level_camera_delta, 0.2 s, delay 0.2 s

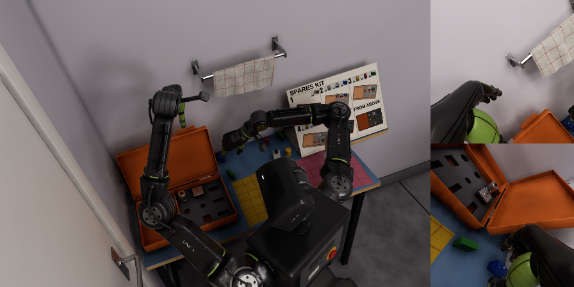R -91 1059 1009, -17 94 28, -96 -9 -28, 31, tips 15 15 124, 15 79 125, 6 44 74, -10 40 66, -21 39 60. L -216 681 875, -4 94 34, 13 34 -93, 96, tips 15 12 123, 21 -106 124, 4 -106 125, -13 -107 122, -28 -104 102. Base. Camera 1152, -10 69 71, 99 15 0

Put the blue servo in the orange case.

R458521551501500500500t500500500i500501500m500500500r500500499l500500500 L499500500 B500500500
